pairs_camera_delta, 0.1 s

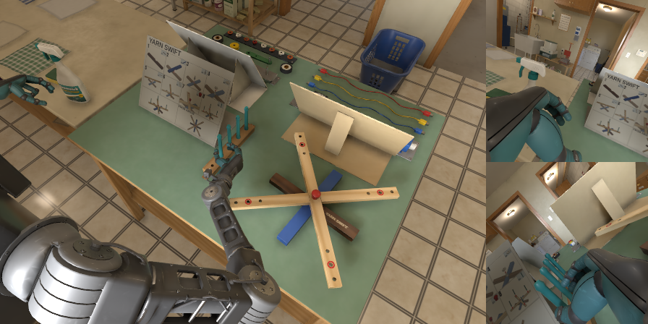R -70 -44 1070, -41 -57 71, 90 -35 24, 32, tips 15 23 125, 23 70 125, 6 70 126, -10 40 66. L -677 -228 1040, 77 36 53, 1 82 -57, 50, tips 15 -14 124, 24 -80 126, 7 -80 125, -10 -40 66. Base. Camera 1751, 0 -57 -82

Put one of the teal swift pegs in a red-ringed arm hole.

R: position x=-8 y=-12 z=+13 grip=-11 thumb thumb_x=+0 thumb_y=+5 thumb_z=+0 index index_x=+1 index_y=-5 index_z=+0 middle middle_x=+0 middle_y=-4 middle_z=+0 ring ring_x=-1 ring_y=+0 ring_z=+0 | L: position x=+0 y=+0 z=+0 thumb thumb_x=+0 thumb_y=+0 thumb_z=+0 index index_x=+0 index_y=+0 index_z=+0 middle middle_x=+0 middle_y=+0 middle_z=+0 ring ring_x=+0 ring_y=+0 ring_z=+0 | base forward=+0 left=+0 turn_left=+0.0
